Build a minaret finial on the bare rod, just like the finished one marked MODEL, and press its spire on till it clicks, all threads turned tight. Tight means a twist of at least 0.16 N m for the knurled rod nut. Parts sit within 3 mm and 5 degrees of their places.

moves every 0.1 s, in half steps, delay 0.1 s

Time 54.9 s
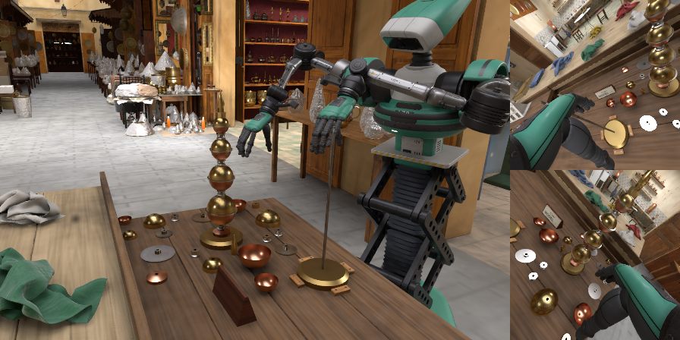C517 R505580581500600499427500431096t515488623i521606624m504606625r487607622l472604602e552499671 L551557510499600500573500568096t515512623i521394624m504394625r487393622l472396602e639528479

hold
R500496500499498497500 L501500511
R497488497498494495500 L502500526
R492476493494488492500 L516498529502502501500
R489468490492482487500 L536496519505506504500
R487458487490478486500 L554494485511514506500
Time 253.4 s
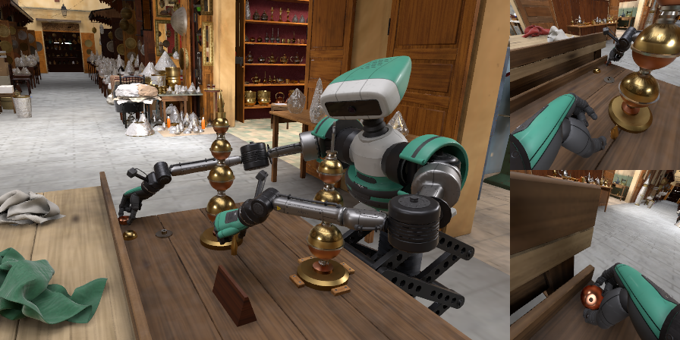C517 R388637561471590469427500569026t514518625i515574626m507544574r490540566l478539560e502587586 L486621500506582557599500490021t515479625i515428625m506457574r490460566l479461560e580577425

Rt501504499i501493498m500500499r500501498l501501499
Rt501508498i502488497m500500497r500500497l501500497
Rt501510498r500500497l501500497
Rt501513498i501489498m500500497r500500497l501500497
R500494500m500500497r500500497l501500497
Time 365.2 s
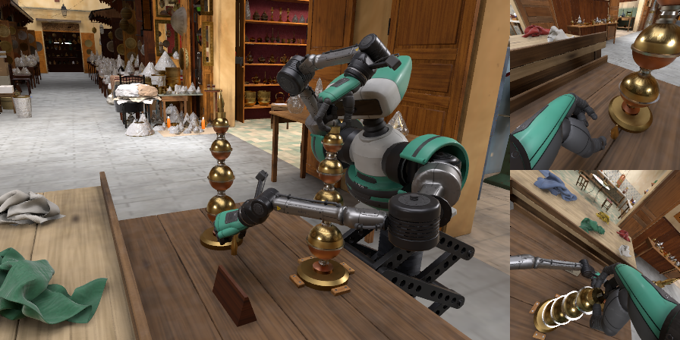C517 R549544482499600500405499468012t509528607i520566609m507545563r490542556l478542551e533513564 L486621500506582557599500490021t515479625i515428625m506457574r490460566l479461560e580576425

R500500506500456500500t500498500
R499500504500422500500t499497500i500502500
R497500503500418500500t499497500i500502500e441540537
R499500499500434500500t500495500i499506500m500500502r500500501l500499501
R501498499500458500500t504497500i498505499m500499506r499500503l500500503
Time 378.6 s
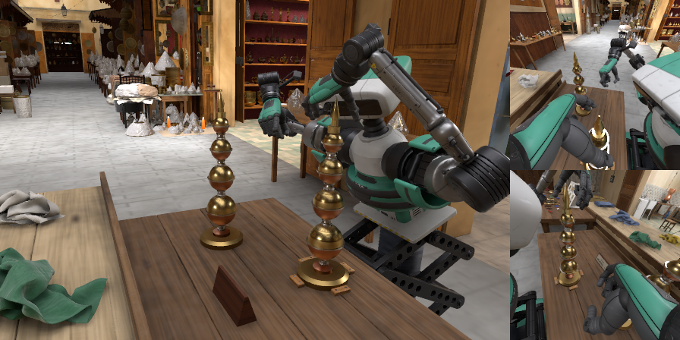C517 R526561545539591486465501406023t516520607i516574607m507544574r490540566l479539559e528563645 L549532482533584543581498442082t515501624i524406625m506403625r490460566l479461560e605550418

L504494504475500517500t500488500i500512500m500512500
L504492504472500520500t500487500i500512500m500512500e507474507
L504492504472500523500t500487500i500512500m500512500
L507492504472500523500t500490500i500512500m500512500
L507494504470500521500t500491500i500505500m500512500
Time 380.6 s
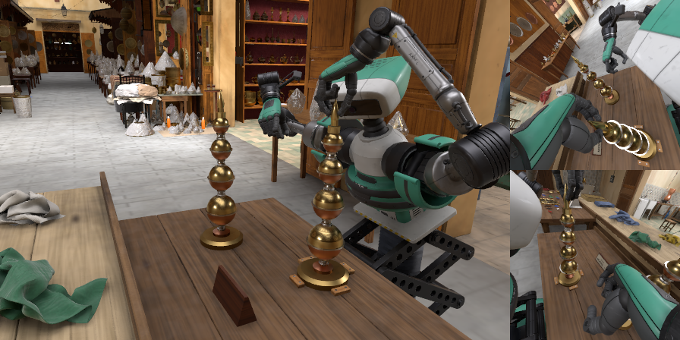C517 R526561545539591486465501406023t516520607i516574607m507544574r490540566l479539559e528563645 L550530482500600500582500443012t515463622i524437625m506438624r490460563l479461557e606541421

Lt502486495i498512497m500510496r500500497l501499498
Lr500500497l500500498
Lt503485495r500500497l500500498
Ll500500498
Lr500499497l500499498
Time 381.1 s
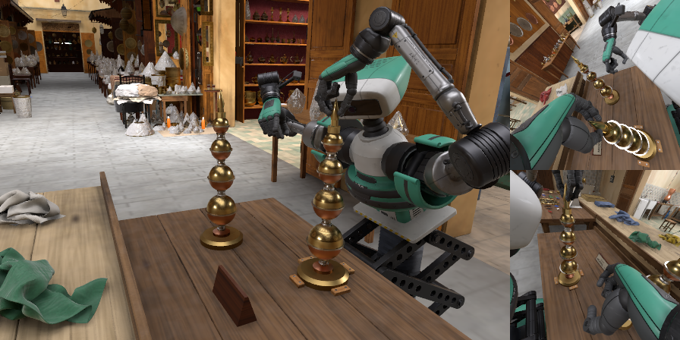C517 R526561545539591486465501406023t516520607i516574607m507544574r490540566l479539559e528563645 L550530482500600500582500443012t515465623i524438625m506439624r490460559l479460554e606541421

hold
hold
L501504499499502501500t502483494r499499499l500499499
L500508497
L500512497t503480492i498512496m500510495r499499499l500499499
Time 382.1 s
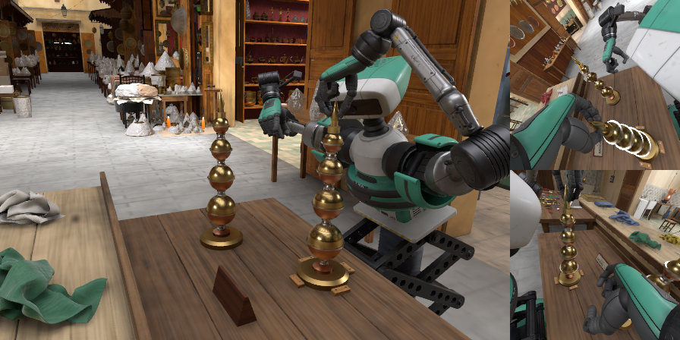C517 R526561545539591486465501406023t516520607i516574607m507544574r490540566l479539559e528563645 L550531482498600500582501442012t515465623i523438625m506439624r490457556l478458551e607542420

hold
hold
L499512499
L499504499
L499498499
L499494499
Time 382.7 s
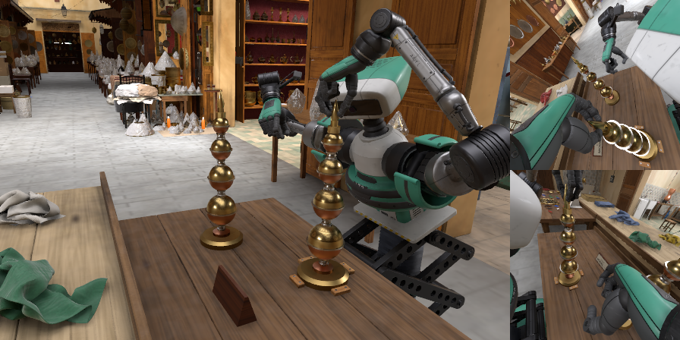C517 R526561545539591486465501406023t516520607i516574607m507544574r490540566l479539559e528563645 L550531482499600500581500442011t514464622i523437625m505439624r490457556l478458551e607542420

L499494499
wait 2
L500494500t502486495i499508498m500506497
L499492499t500501500i500501500m500501500
Li500499500m500499500
L499494496t500502500i500499500m500498500
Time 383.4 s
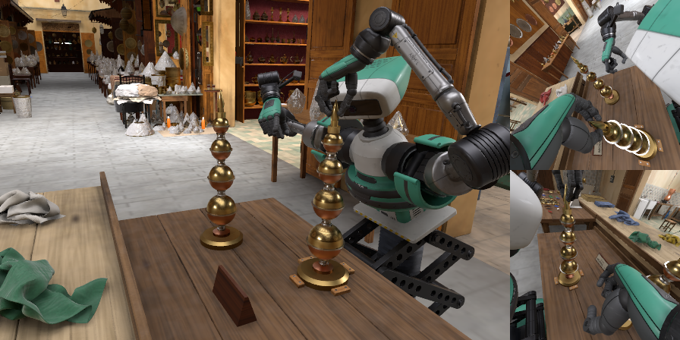C517 R526561545539591486465501406023t516520607i516574607m507544574r490540566l479539559e528563645 L550530482500600499581500442012t515465623i524436625m505439625r490457556l478458551e606541421

L493488487t500502500i500498500m500496500
L487480476t500503500i500497500m500496500
L487476456t500510501i500491500m500491501r500501504l501502502e503494503
L494480435503498497500t500516502i500486500m501486501l501503503e513504496
L513502418513492493500t500515501i500490500r500502507l500502505e534526483
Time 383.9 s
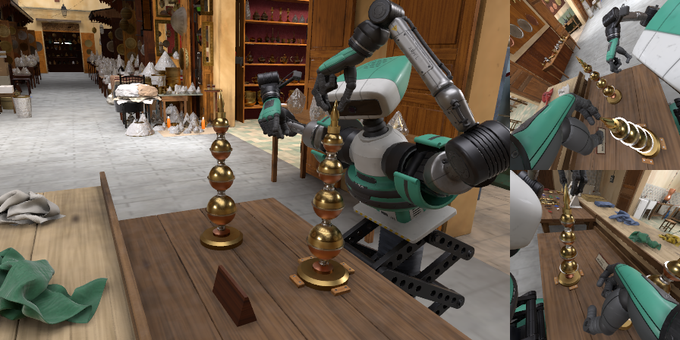C517 R526561545539591486465501406023t516520607i516574607m507544574r490540566l479539559e528563645 L547526477500600499581500442022t515469623i524431625m505434625r490457557l478459551e605540421

L530526409520486491500l500501504e558546473
L540540405523484488500t500504500r500499503e566558473
L543540405524484487500r500500502l501500502e569550481
L542542406522486486500r500500502
L542540409521486487500r500501502l500500502
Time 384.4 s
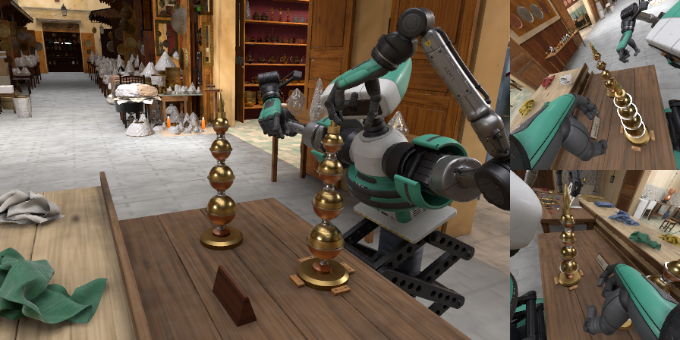C517 R526561545539591486465501406023t516520607i516574607m507544574r490540566l479539559e528563645 L555532453508598517588502452048t515484624i524422625m506422626r490458564l479461557e620551416

L539538412521486487500
L537534419520486489500r500501501
L529528436514488491500
L519518457508492494500
L508508480504498496500l501500501
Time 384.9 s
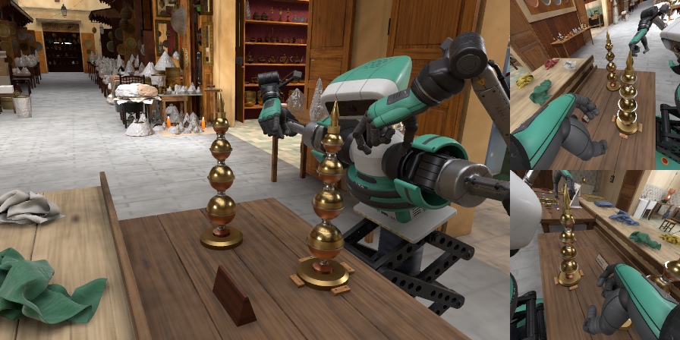C517 R526561545539591486465501406023t516520607i516574607m507544574r490540566l479539559e528563645 L565542431514592537593500464048t515485624i524422625m506422626r490460566l478461559e634561415

L501502496501500499500
hold
hold
hold
hold
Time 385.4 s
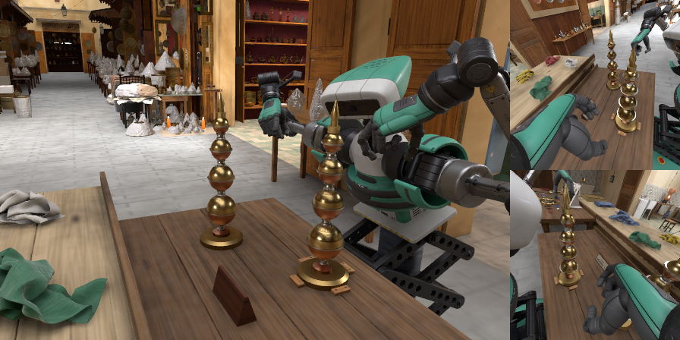C517 R526561545539591486465501406023t516520607i516574607m507544574r490540566l479539559e528563645 L566542430515591539593500464048t515485624i524422625m506422626r490460566l479461560e634561415

hold
hold
hold
hold
hold
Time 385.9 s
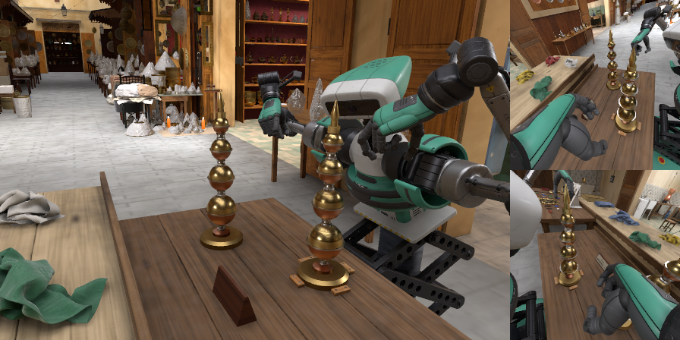C517 R526561545539591486465501406023t516520607i516574607m507544574r490540566l479539559e528563645 L566542430515591539593500464048t515485624i524422625m506422626r490460566l479461560e634561415

done
